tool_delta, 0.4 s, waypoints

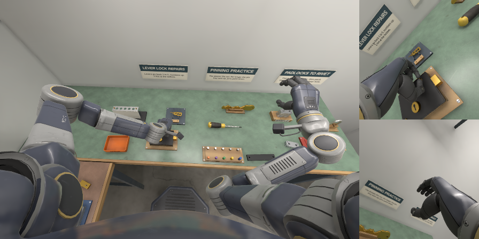R 382 385 356, 8 64 76, 7 -77 64, 50, tips 15 14 124, 21 79 126, 4 79 125, -12 80 122, -28 82 109. L -62 702 354, 0 100 1, -22 1 -97, 0, tips 18 -36 106, 19 -55 108, 7 -45 62, -10 -43 56, -22 -41 51. Base. Head 3 58. Camera 740, 0 85 53, 100 0 0

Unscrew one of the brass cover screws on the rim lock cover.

R500500500501501501500t500500500i500500500m500500500r500500500l500500499 L501503501500500395500t501492496i502508495m500500500r500501500l501500501 B500500500
